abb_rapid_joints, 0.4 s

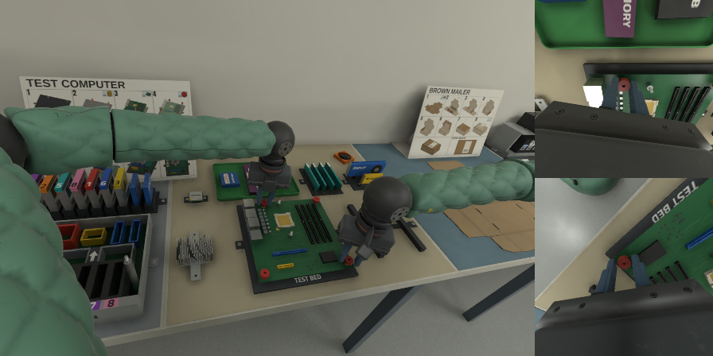R joints 84 47 -94 138 -99 87 120, 494 -111 850, 0 0 -100, 47 88 0, 28. L joints 94 35 -103 110 89 -79 -118, 712 58 851, 1 1 -100, -23 -97 -1, 20. Torso joints 584. Base. Camera 208 247 1380, 72 -27 -64, -23 -96 14
T_ROB_R: MoveAbsJ [84.1,46.7,-94.0,138.4,-99.4,87.4,120.2], vmax, fine, tool0;
T_ROB_R: g_MoveTo 27.6;
T_ROB_L: MoveAbsJ [94.3,34.5,-102.9,109.6,88.9,-79.1,-118.4], vmax, fine, tool0;
T_ROB_L: g_MoveTo 19.6;
Set_torso [584.2];
Set_base [0.0,0.0,0.0];

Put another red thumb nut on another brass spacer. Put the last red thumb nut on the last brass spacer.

T_ROB_R: MoveAbsJ [84.6,46.7,-94.8,138.3,-99.3,86.8,97.1], vmax, fine, tool0;
T_ROB_L: MoveAbsJ [94.0,34.8,-102.6,109.5,89.3,-78.9,-95.9], vmax, fine, tool0;
T_ROB_L: g_MoveTo 34.6;
Set_torso [585.2];
